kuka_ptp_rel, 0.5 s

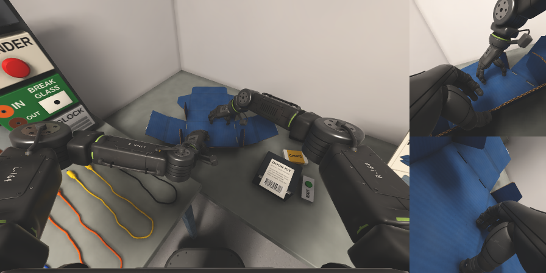R joints 73 21 -87 53 107 -45 -66, 655 -71 15, 24 -2 -97, 17 99 2, 62, tips 10 3 104, 17 78 105, 3 78 105, -11 79 102, -23 80 90. L joints 76 32 -104 125 5 -76 117, 475 -8 85, 34 -36 -87, -94 -3 -35, 26, tips 12 -20 104, 17 -59 105, 3 -59 106, -10 -59 102, -23 -61 92. Torso joints 677. Base. Head 0 50. Camera 125 1 543, 65 0 -76, 0 -100 0

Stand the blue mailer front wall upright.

R: GRIP(63.6)
L: PTP_REL {A1 -3.79, A2 -3.23, A3 -0.84, A4 -6.87, A5 -3.74, A6 2.99, A7 0.98}
L: GRIP(14.6)
L: SET_thumb({thumb_x 0.2, thumb_y -6.4, thumb_z 0.0})
L: SET_index({index_x 0.0, index_y 5.8, index_z 0.0})
L: SET_middle({middle_x 0.0, middle_y 9.2, middle_z 0.1})
L: SET_ring({ring_x 0.0, ring_y 9.0, ring_z 0.0})
L: SET_little({little_x 0.3, little_y 8.8, little_z 0.0})
